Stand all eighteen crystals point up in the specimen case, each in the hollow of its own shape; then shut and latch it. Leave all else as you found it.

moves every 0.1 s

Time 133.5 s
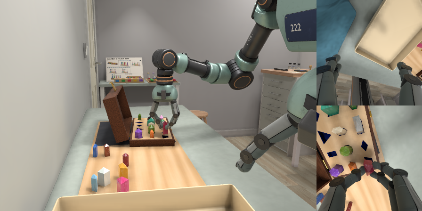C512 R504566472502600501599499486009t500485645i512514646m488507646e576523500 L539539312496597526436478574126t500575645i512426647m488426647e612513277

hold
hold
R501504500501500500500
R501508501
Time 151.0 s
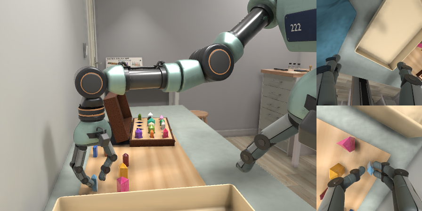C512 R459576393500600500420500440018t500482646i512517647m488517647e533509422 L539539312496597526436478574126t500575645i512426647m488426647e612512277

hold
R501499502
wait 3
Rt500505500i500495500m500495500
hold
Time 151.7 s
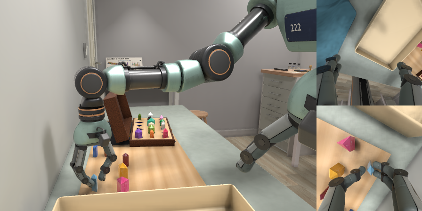C512 R459576393500600500420500440014t500484646i512515647m488515647e533509423 L539539312496597526436478574126t500575645i512426647m488426647e612512277

Rt500505500i500494500m500495500
Rt500505500i500494500m500495500
Rt500503500i500494500m500495500
Rt500502499i500498499m500499499
R502499502t500506497i500496498m500497498
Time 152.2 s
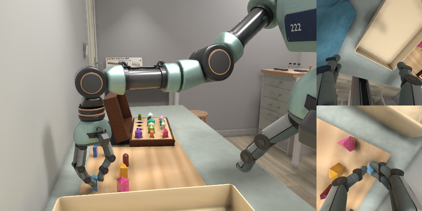C512 R459576393500600500420500440007t500487646i512511648m488511647e533509423 L539539312496597526436478574126t500575645i512426647m488426647e612512277

Rt500510495i500494496m500494497
R501496501t500511495i500492496m500493497
R501490501t500510496m500492497
R501481501500500500500
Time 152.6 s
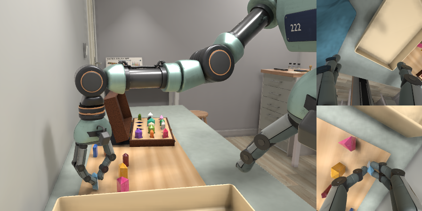C512 R459574393500600500420500440005t500488645i512511646m488511646e534509422 L539539312496597526436478574126t500575645i512426647m488426647e612513277

R501471502
R501466505
R502468510500501500500
R504476518499503500500
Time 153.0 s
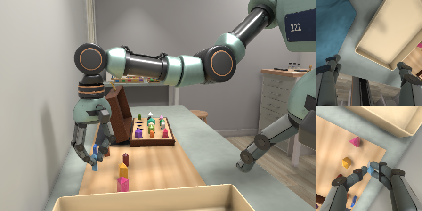C512 R460562395500600500420500440005t500488645i512511646m488511646e535510422 L539539312496597526436478574126t500575645i512426647m488426647e612512277

R506484528498504500500
R509491539497505501500
R513496547497507503500
R517498552497509504500
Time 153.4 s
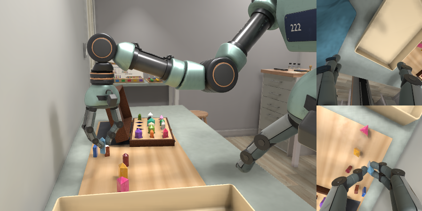C512 R463557410497600496416496447005t500488645i512511646m488511646e540519431 L539539312496597526436478574126t500575645i512426647m488426647e612513277

R520499552498509504500
R523499552498509505500
R524500550498509505500
R525500549499509504500
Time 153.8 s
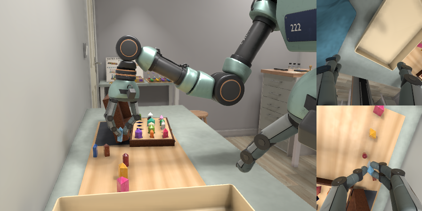C512 R472557431489599493410487459005t500488645i512511646m488511646e551530448 L539539312496597526436477574126t500575645i512426647m488426647e612512277

R525500549499509502500
R526499548499509500500
R527499548500509497500
R528499547501509496500
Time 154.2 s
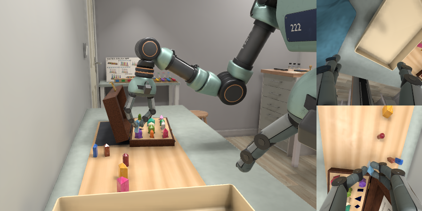C512 R483557452488599494405487471005t500488645i512511646m488511646e561531473 L539539312496597526436478574126t500575645i512426647m488426647e612513277

R528500546501509495500
R529500547501509494500
R528499546501509494500
R527501543502508495500
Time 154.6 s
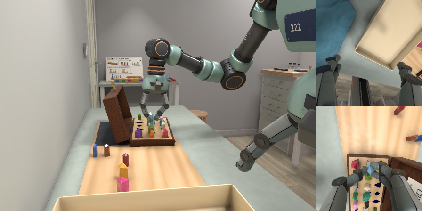C512 R495557471495600497402494484005t500488645i512511646m488511646e569521501 L539539313496597526436478574126t500575645i512426647m488426647e612513277

R525504539502508496500
R519508529501506497500
R513515520501504497500
R508518513
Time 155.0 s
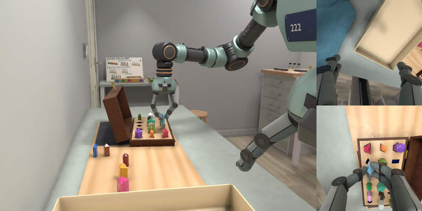C512 R503560484499600500400499492005t500488645i512511646m488511646e576506517 L539539313496597526436478574126t500575645i512426647m488426647e612513277

R505516506500501499500
R503510503
hold
hold
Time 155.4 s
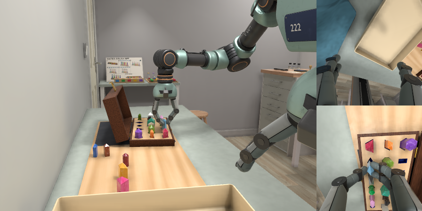C512 R504566486501600500400501494005t500488645i512511646m488511646e578507517 L539539313496597526436478574126t500575645i512426647m488426647e612513277

hold
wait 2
R500499499
hold
hold
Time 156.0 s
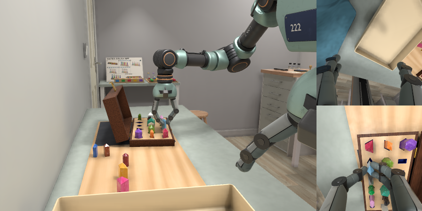C512 R504566486501600500400501493005t500488645i512511646m488511646e577508516 L539539313496597526436478574126t500575645i512426647m488426647e612513277

hold
R501502499501504503500
R501505498501507505500
R502506499
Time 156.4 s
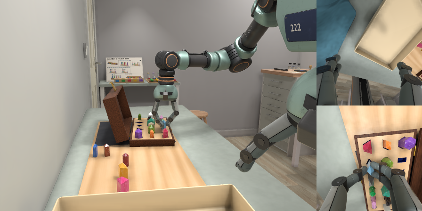C512 R504568485497600501400497500005t500488645i512511646m488511646e579508516 L539539313496597526436478574126t500575645i512426647m488426647e612513277

R502506500
R501506500500500501500
R500507500
R501507500
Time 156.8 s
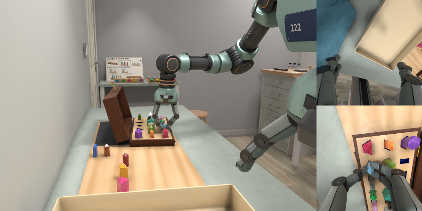C512 R504570485496600501400496500005t500488645i512511646m488511646e580509515 L539539313496597526436478574126t500575645i512426647m488426647e612513277

R501506500
R501504500
hold
hold
hold
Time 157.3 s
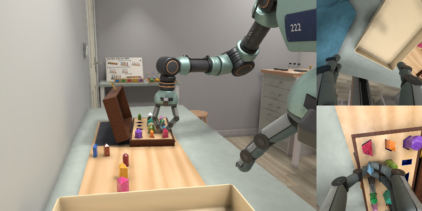C512 R504573485496600501400496500005t500488645i512511646m488511646e581511514 L539539313496597526436478574126t500575645i512426647m488426647e612513277

R501499500t500504499i500496499m500496499
Rt500501500i500499500m500499500
Rt500499500i500502500m500502500
R501498500t500498500i500503500m500503500
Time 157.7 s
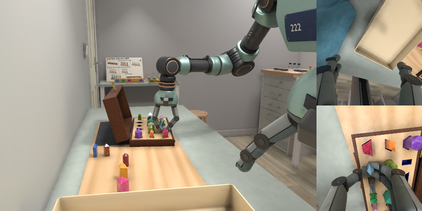C512 R504573485496600501400496500008t500487646i512512647m488512647e581511514 L539539313496597526436478574126t500575645i512426647m488426647e612513277

R501493499t500496499i500504499m500504499
R500487498t500492500i500508500m500507500
R499480495499499500500
R497477490498498499500m500505500
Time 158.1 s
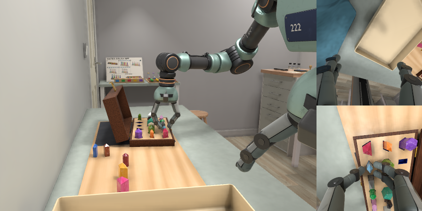C512 R504569485496600501400496500019t500481645i512517647m488517646e579508516 L539539313496597526436478574126t500575645i512426647m488426647e612513277

R493480480497497499500
R489487470495496499500
R486493460494494499500
R484497453493493499500
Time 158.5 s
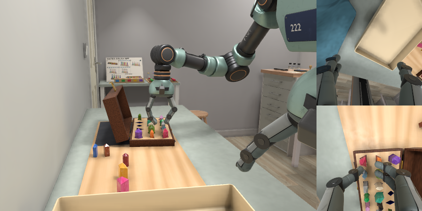C512 R500562475497600495400497495025t500479646i512521647m488520646e573518505 L539539313496597525436478574126t500575645i512426647m488426647e612513277

R482498449492492499500
R482499448491492500500
R483499449492492501500
R484499450492492501500
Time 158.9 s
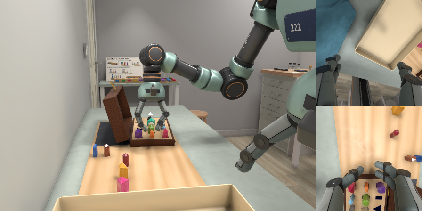C512 R491562450500598482402496482025t500479646i512521647m488520646e564530481 L539539312496597526436478574126t500575645i512426647m488426647e612513277

R483499448492492501500
R484500449493493501500
R486499447494493500500
R488499448494492499500
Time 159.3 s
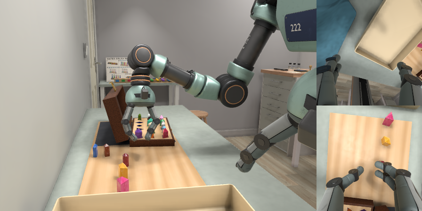C512 R484562428502596471404494472025t500479646i512521647m488520646e557532458 L539539312496597526436478574126t500575645i512426647m488426647e612513277

R488498446495492498500
R489499447496493497500
R491499448496493496500
R493499449497492495500
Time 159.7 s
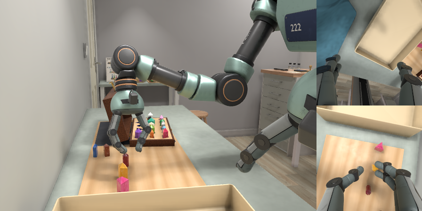C512 R479562404510593466408496461025t500479646i512521647m488520646e549527439 L539539312496597526436478574126t500575645i512426647m488426647e612513277

R494503457498493496500
R496508467498495497500
R498511480498497498500
R500509490
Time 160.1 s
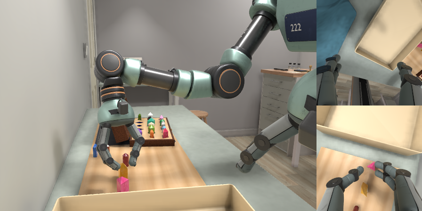C512 R477565389518592465411500454025t500479646i512521647m488520646e543521430 L539539312496597526436478574126t500575645i512426647m488426647e612513277

R501505497
R501501500500500500500
hold
hold
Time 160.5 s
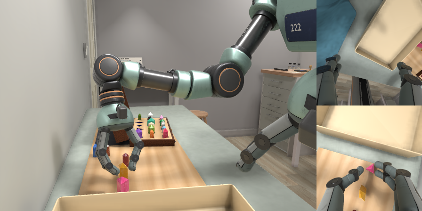C512 R477566388519592465412500453025t500479646i512521647m488520646e543521429 L539539312496597526436478574126t500575645i512426647m488426647e612512277

hold
hold
R501499502
hold
R501500502
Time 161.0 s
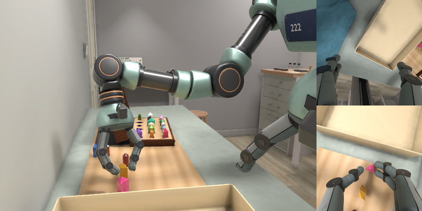C512 R477566388519592465412500453025t500479646i512521647m488520646e543521430 L539539312496597526436478574126t500575645i512426647m488426647e612513277

hold
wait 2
Rt500495500i500504500m500505501
hold
Rm500504500
